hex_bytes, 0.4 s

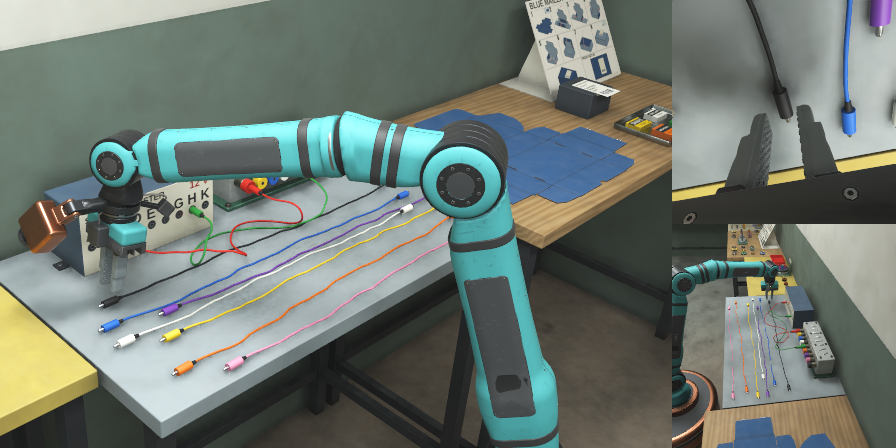R -333 816 1215, -12 99 -12, 71 0 -71, 22. Camera 865, 3 49 87, 100 -6 0

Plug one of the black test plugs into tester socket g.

8038037FA800800800CBF
